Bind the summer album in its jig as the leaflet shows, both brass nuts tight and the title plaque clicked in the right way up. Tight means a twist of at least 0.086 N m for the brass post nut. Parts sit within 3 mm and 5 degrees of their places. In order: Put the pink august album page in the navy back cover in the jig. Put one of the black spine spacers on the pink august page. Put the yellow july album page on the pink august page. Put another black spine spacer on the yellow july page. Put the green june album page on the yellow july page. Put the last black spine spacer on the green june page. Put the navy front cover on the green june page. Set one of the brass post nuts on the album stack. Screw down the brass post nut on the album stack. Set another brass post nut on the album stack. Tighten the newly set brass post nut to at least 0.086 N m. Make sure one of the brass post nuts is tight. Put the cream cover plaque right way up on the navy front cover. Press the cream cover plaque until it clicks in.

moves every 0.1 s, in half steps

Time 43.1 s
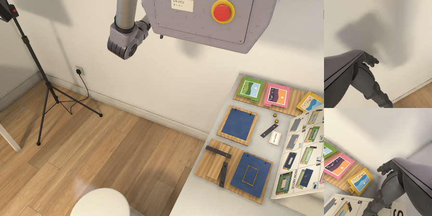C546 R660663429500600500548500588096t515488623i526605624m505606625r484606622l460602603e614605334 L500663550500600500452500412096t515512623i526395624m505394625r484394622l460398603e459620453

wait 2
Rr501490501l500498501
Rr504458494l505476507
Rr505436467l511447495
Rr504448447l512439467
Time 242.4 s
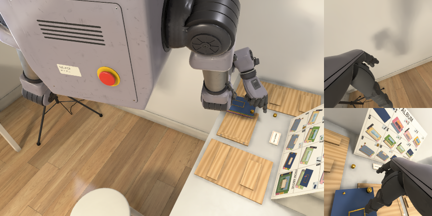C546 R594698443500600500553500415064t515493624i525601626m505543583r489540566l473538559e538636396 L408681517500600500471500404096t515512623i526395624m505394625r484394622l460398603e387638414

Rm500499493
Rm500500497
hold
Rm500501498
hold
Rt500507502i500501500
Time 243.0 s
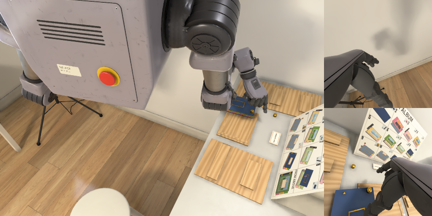C546 R594698443500600500553500415069t515488623i525601626m505543575r489540566l473538559e538636396 L408681517500600500471500404096t515512623i526395624m505394625r484394622l460398603e387638414

R498500502500490500500t500511502i500497500
R497500505500478500500t500513501i499494500
R493500509500462500500t500512498i499491500
R492498513500450500500t500511493i499490498
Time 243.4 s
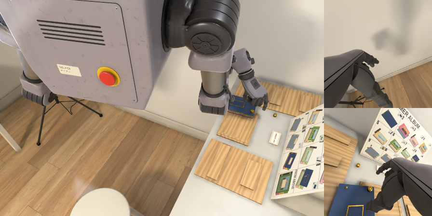C546 R593698444500600500569500428050t515504624i525593626m505543575r489540566l473538559e536638394 L408681517500600500471500404096t515512623i526395624m505394625r484394622l460398603e387638414

R490498516500442500500t500510489i499490493
R490500516500438500500t500510486i499490489
R490500516500434500500t500507491i499491486
R490500516500432502500t500504494i500496493
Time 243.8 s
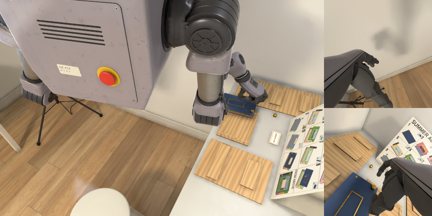C546 R591697448499600499594500466031t515515610i524579613m505543575r489540566l473538559e530641385 L408681517500600500471500404096t515512623i526395624m505394625r484394622l460398603e387638414

R488502516500432502500t500502498i500496495
R488502516500432502500i500498500
R490504516500436502500t500510498i499489495m500500497r500500498l500500498
R490504516500436502500t500501500i500499499m500500499r500500501l500499500
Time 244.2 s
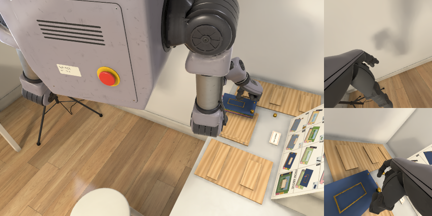C546 R588698451498600498599502515022t515521608i523572609m505544573r489540565l473538559e528643376 L408681517500600500471500404096t515512623i526395624m505394625r484394622l460398603e387638414

R490504516502434502500i500501499m500500501r500500501
R490504516502432502500m500500502r500500501l500500501
R490504516500434502500i500501500m500500501
R490506516500434502500t500499500
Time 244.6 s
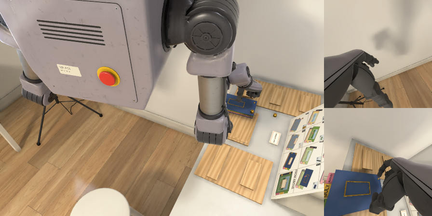C546 R586699455499600497580503560027t515518608i524576610m505543574r489540566l473538559e530643369 L408681517500600500471500404096t515512623i526395624m505394625r484394622l460398603e387638414

R492504513501444504500
R493506511501452504500
R495504509502464502500
R497502505502476502500
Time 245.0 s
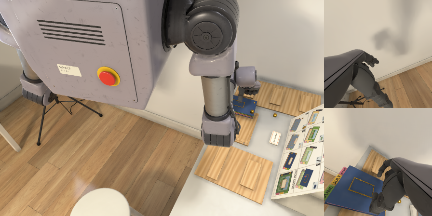C546 R585700457498600497557503582027t515517608i524575609m505543574r489540566l473538559e535643366 L408681517500600500471500404096t515512623i526395624m505394625r484394622l460398603e387638414

R498502502500486502500
R500502502500496500500
R500500500
hold
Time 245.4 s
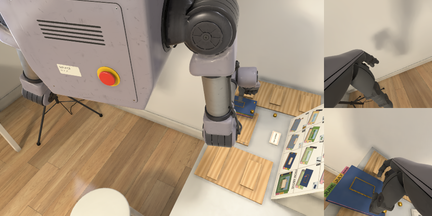C546 R584700457498600497553503584027t515517608i524575609m505543574r489540566l473538559e536643366 L408681517500600500471500404096t515512623i526395624m505394625r484394622l460398603e387638414

R500502498
R498512502498500500500
R495524505496502503500
R493536505496502503500
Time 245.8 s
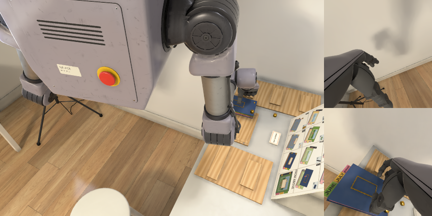C546 R584703458497600496554505584027t515517608i524575609m505543574r489540566l473538559e535643367 L408681517500600500471500404096t515512623i526395624m505394625r484394622l460398603e387638414

R493544505496502503500
R494542503496502503500
R498532500
R500522498
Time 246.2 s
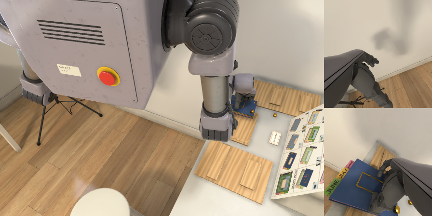C546 R583712458495600494555508583027t515517608i524575609m505543574r489540566l473538559e534643371 L408681517500600500471500404096t515512623i526395624m505394625r484394622l460398603e387638414

R500512500
R498504500
R498502500
hold
Rt500503500i500499500
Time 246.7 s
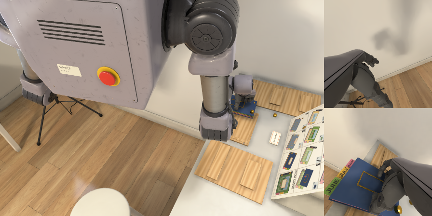C546 R583713458496600494555507583027t515517608i523575609m505543574r489540566l473538559e534643371 L408681517500600500471500404096t515512623i526395624m505394625r484394622l460398603e387638414

Rt500506500i499496500
Rt500509500i499492500
Rt500510500i499490501
Rt500501499i500499500m500500499
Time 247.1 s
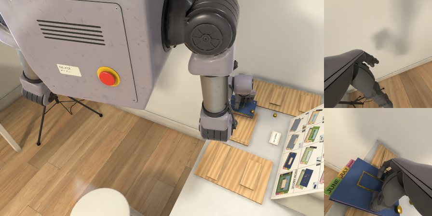C546 R583712458496600494555507583020t515521610i523570610m505543574r489540566l473538559e534643371 L408681517500600500471500404096t515512623i526395624m505394625r484394622l460398603e387638414

Rt501506498i500496498m500500497r500500497l500500498
Rt501511495i499492495
Rm500500497r500500497l500500497
Rt501513496i499489496m500500497r500500497
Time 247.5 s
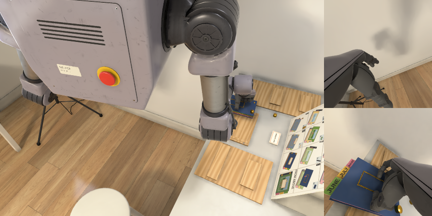C546 R583713458496600494555508583020t515522608i523571609m505544571r489540563l473538557e534643371 L408681517500600500471500404096t515512623i526395624m505394625r484394622l460398603e387638414

Rm500500497r500500497l500500498
Rm500500497r500500497l500500498
Rm500500497r500500497l500500498
hold
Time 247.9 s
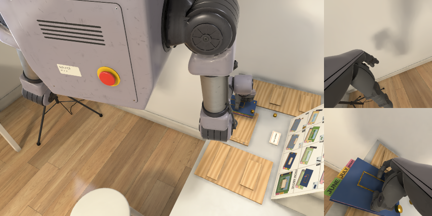C546 R583713458496600494555508583020t515522609i523571609m505544568r489540560l473538555e534643371 L408681517500600500471500404096t515512623i526395624m505394625r484394622l460398603e387638414

Rt502512496m500500497r500501497l500501498
hold
R498500498500496500500m500500497l500501498
R495500495502490500500m500501498r500501499l500501498
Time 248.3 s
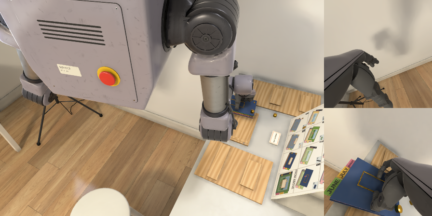C546 R582713458496600494554508584020t515522609i523571609m505544565r488541557l473539553e534643371 L408681517500600500471500404096t515512623i526395624m505394625r484394622l460398603e387638414

R491500491504484497500
R488500489506480497500
R486500486506474497500
R486500484507468495500
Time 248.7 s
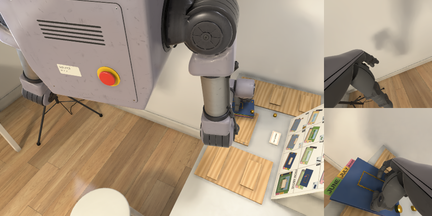C546 R580712456498600497541503591021t515522608i523571609m505545563r488542556l472539551e534643366 L408681517500600500471500404096t515512623i526395624m505394625r484394622l460398603e387638414

R485500482506466497500
R485500480504466499500
R487500482502466500500
R489502481500466500500
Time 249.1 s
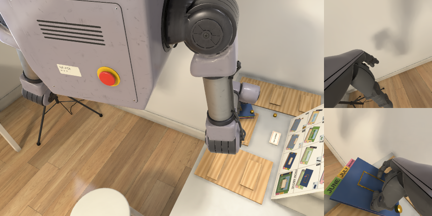C546 R577712452501600500514500599021t515522608i523571609m505545563r488542556l472539551e537642360 L408681517500600500471500404096t515512623i526395624m505394625r484394622l460398603e387638414

R491502479500466500500
R493500477500466500500
R493500477500466500500
R495500476500466502500
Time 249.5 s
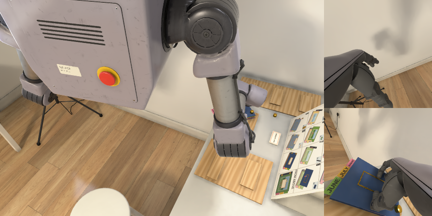C546 R575712447501600501488499599021t515522608i523571609m505545563r488542556l472539551e542641355 L408681517500600500471500404096t515512623i526395624m505394625r484394622l460398603e387638414

R497500478500466502500
R499500478500466500500
R499500478500466500500
R499502478498466500500
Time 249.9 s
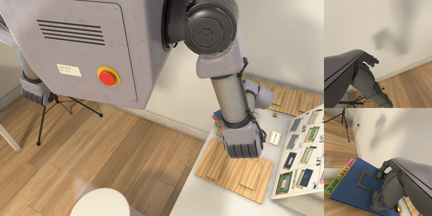C546 R575712442500600501464499593021t515522608i523571609m505545563r488542556l472539551e549638353 L408681517500600500471500404096t515512623i526395624m505394625r484394622l460398603e387638414

R501500478498466500500
R503500477500466500500
R505500477500466500500
R507500479500466500500
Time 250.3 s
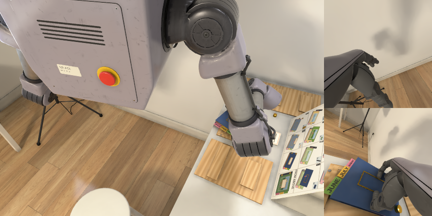C546 R575712437501600501442500581021t515522608i523571609m505545563r488542556l472539551e554636353 L408681517500600500471500404096t515512623i526395624m505394625r484394622l460398603e387638414

R507502481500466500500
R507502481500468502500
R508502483498472500500
R508502485498476500500
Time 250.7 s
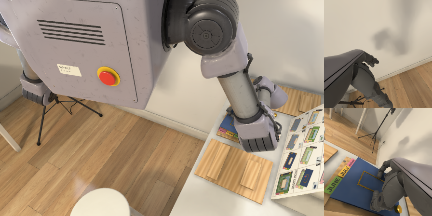C546 R577712434500600501425500566021t515522608i523571609m505545563r488542556l472539551e559635355 L408681517500600500471500404096t515512623i526395624m505394625r484394622l460398603e387638414

R505502489498482500500
R503500494500488500500
R501500496
hold
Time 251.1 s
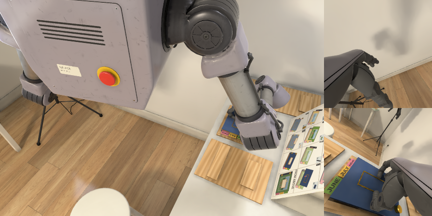C546 R578712433500600501421499561021t515522608i523571609m505545563r488542556l472539551e560634356 L408681517500600500471500404096t515512623i526395624m505394625r484394622l460398603e387638414

hold
R500502498500498500500
R500502498502496500500
R499504496
hold
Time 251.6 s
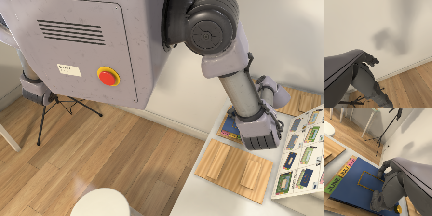C546 R578712432500600502420499560021t515522608i523571609m505545563r488542556l472539551e560634356 L408681517500600500471500404096t515512623i526395624m505394625r484394622l460398603e387638414

hold
R500506498
hold
R500506498
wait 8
R500504498
R500502498
hold
R497502496
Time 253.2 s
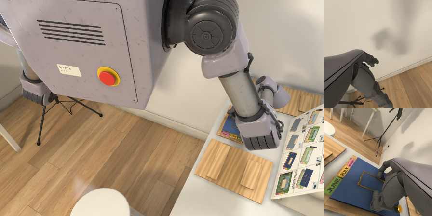C546 R578713432500600501420499560021t515522608i523571610m505545563r488542556l472539551e560634356 L408681517500600500471500404096t515512623i526395624m505394625r484394622l460398603e387638414

Rt503512497i499488494r500501500l500501500
hold
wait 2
R500500500
hold
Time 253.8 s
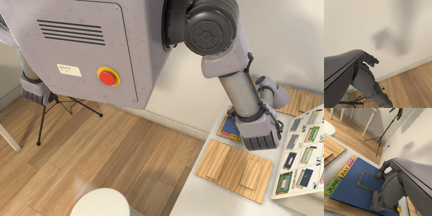C546 R578713432500600501420499560021t515522609i523571609m505545563r488543556l472540551e560634356 L408681517500600500471500404096t515512623i526395624m505394625r484394622l460398603e387638414

hold
hold
R498502500
hold
hold
R500502498
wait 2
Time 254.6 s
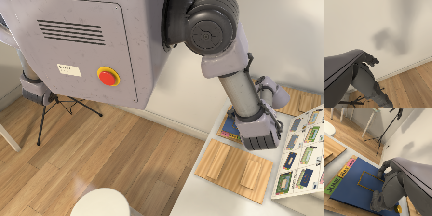C546 R578713432500600501420499560021t515522609i523571609m505545563r488543556l472540551e560634356 L408681517500600500471500404096t515512623i526395624m505394625r484394622l460398603e387638414

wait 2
Rt501506499i499494498
Rt500500501i500499500
Rt500499500i500501500
hold
Rt500498500i500502500
R500502500t500497500i500502500
Rt500495501i500504500
Ri500504501
Rt500496501i500504501
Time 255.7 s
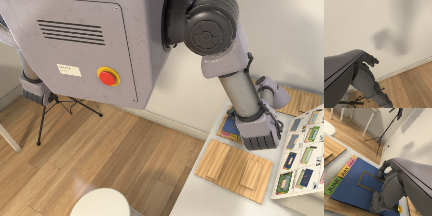C546 R578713432500600501420499560025t515519608i523575609m505545563r488543556l472540551e560634356 L408681517500600500471500404096t515512623i526395624m505394625r484394622l460398603e387638414

Rt500496500
R500498500t500497500
R500490500i500502500
R500478500500502500500t500501500i500501500m500500501
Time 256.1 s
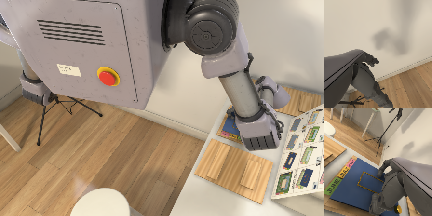C546 R577712432500600501420499560030t515516608i524577610m505545563r488543556l472540551e560634356 L408681517500600500471500404096t515512623i526395624m505394625r484394622l460398603e387638414

R505466503500508500500i500499500m500499505r500498505l500498504
R509462507500514500500m500498507r500499505l501497505
R512466511498522500500m500499507r500499505l501498506
R512474511498524500500i500499500m500500506r500499505l500499505
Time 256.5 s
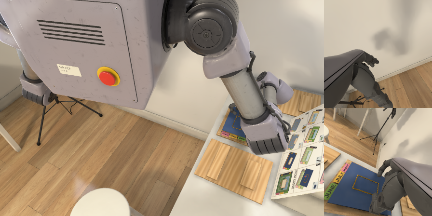C546 R579706433500600501424500565028t515517608i524576610m505543569r488541560l473538555e563632351 L408681517500600500471500404096t515512623i526395624m505394625r484394622l460398603e387638414

R512478511498522500500r500499505
R511484507500518500500t501500500
R507488505500512500500m500500501
R503492504500508500500
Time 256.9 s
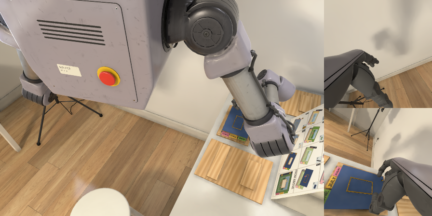C546 R581701435500600500435500576027t515517608i524575610m505543573r489540566l473537559e564631349 L408681517500600500471500404096t515512623i526395624m505394625r484394622l460398603e387638414

Rm500500501
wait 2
Rt500500501i500501502m500500501
Rt499496507i500507509m500501511
Rt499486514i501518515m500512532
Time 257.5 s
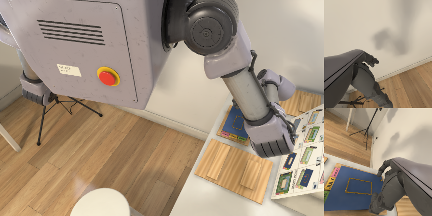C546 R581701435500600500437500578029t516516610i524578613m505543577r489540566l473537559e564630349 L408681517500600500471500404096t515512623i526395624m505394625r484394622l460398603e387638414

Rt499475514i502524512m500542547
Rt500475507i502519505m500555539
Ri501509501m500550519
Ri501505500m500528503
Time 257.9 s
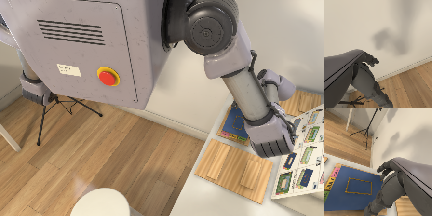C546 R581701435500600500437500578094t515490623i526603625m505594626r489540566l473537559e564630349 L408681517500600500471500404096t515512623i526395624m505394625r484394622l460398603e387638414

Rm500512499
hold
hold
hold
hold
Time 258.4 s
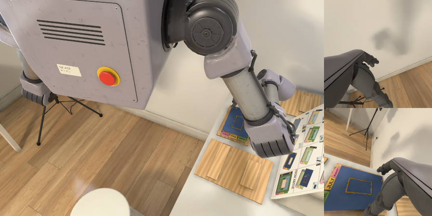C546 R581701435500600500437500578096t515488623i526604625m505606625r489540566l473537559e564630349 L408681517500600500471500404096t515512623i526395624m505394625r484394622l460398603e387638414

R502500502500510500500t500509502i500498501m500497500
R504500501500522500500t500512502i499494500m500494500
R506500501500534500500t500515501i499491500m500491500
R508500503500544500500t500513500i499490499m500489500
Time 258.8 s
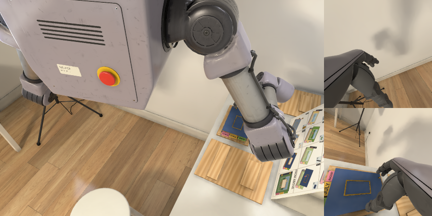C546 R582701436500600500453500588081t515501624i525596625m505599625r489540566l473537559e563630346 L408681517500600500471500404096t515512623i526395624m505394625r484394622l460398603e387638414

R507500505500548500500t500511500i499490500m500489500
R507500505500548500500t500510500i499490500m500489500
R507500505500550500500t500511500i499489500m500489500
R509500505500550498500t500511500i499489500m500489500
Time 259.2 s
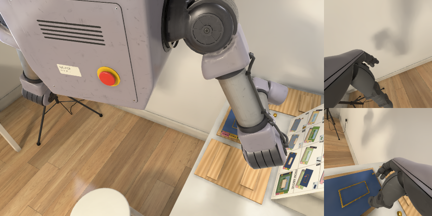C546 R584701437500600499487500599055t515514624i524583625m505585625r489540566l473537559e558632342 L408681517500600500471500404096t515512623i526395624m505394625r484394622l460398603e387638414

R509500505500552498500t500511500i499489500m500489500
R507500505502550500500t500509500i499489500m500489500
R506500503502550500500t500507500i499490500m500488500
R508500503500550498500t500502500i500495500m500495500
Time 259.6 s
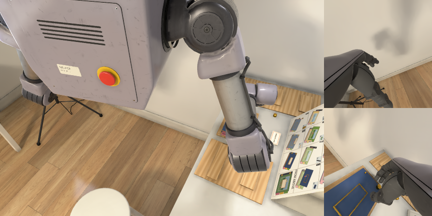C546 R586700437500600500524500597031t515525624i522569625m505571625r489540566l473537559e549636341 L408681517500600500471500404096t515512623i526395624m505394625r484394622l460398603e387638414

R509500505498550498500t500502500i500497500m500495500
R507500505500550500500t500502499i500498499m500499499
R509500505500552500500t501509498i500495499m500495499r500500498l500500499
R509500505500550498500t500499500i500501500m500499500r500499500l500500501
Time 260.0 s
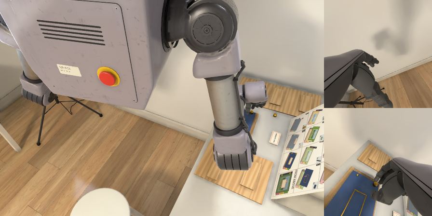C546 R587700438499600500555500584025t515528624i522567625m505568625r489540565l473537559e541639345 L408681517500600500471500404096t515512623i526395624m505394625r484394622l460398603e387638414

R509500507500548498500t500505499i500498500m500497500r500500499l500500499
R507500505500550500500t499496501i500502501m500501501r500500501l500500501
R509500505500550500500r500500501
R509500505498550498500t500497501
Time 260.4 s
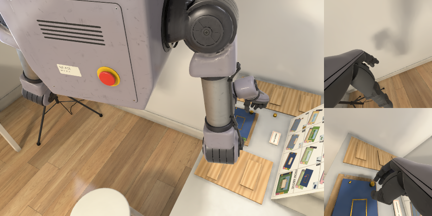C546 R590700439500600500584500555025t515527624i522567626m505567625r489540566l473537560e534642352 L408681517500600500471500404096t515512623i526395624m505394625r484394622l460398603e387638414

R509500505498550498500
R507500505500550500500
R507500505500550500500
R509500505500548500500
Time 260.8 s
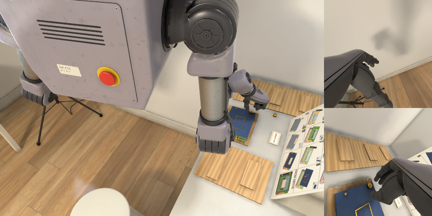C546 R591700440500600500598500521026t515526624i522567626m505568626r489540566l473537560e531643361 L408681517500600500471500404096t515512623i526395624m505394625r484394622l460398603e387638414

R507500505500544500500
R506500503500538500500
R505500503498528498500
R503498504498520500500
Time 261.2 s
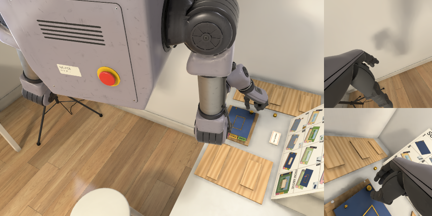C546 R592700441500600500600500497026t515526624i522567626m505568626r489540566l473537560e530643369 L408681517500600500471500404096t515512623i526395624m505394625r484394622l460398603e387638414

R502500502500510500500
R502500500
hold
hold
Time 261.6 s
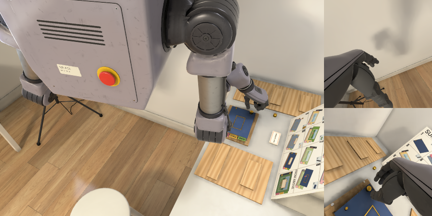C546 R593700441500600500600500492026t515526624i522567626m505568626r489540566l473537560e530643370 L408681517500600500471500404096t515512623i526395624m505394625r484394622l460398603e387638414

R500508502
R501516504
R501524508
R501528508
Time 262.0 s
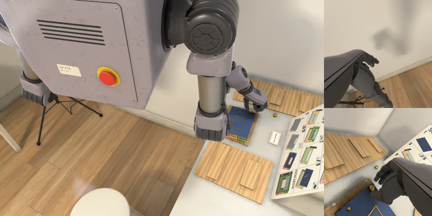C546 R593704442500600500600500492026t515526624i522567626m505568626r489540566l473537560e530643372 L408681517500600500471500404096t515512623i526395624m505394625r484394622l460398603e387638414

R501526506
R500522502
R500518500
R500512500
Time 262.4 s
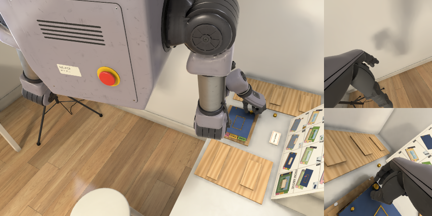C546 R593708443500600500600500492026t515526624i522567626m505568626r489540566l473537560e530643374 L408681517500600500471500404096t515512623i526395624m505394625r484394622l460398603e387638414

hold
hold
hold
hold
R500500498501506508500t500502500i500498500m500498500
